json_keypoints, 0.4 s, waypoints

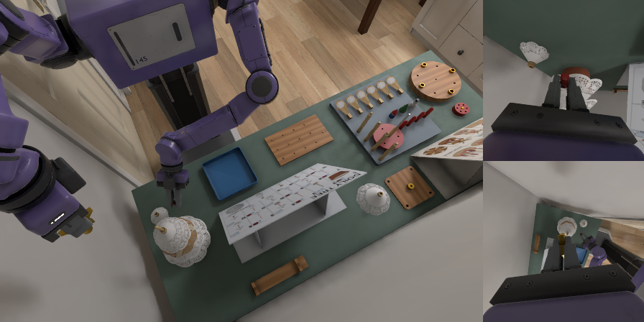R 601 -204 588, 9 -18 -98, -88 -47 0, 10. L 454 -157 79, 62 -34 -71, 48 88 0, 17. Camera 768 14 973, -38 10 -92, 39 92 -6
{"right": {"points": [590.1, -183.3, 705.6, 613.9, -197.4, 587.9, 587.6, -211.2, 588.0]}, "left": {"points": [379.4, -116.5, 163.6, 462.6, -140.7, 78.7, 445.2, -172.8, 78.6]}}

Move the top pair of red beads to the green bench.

{"right": {"points": [590.1, -184.1, 705.6, 609.7, -200.1, 587.9, 591.9, -209.4, 587.9]}, "left": {"points": [375.7, -117.0, 105.7, 455.9, -146.3, 20.7, 446.7, -164.4, 20.7]}}
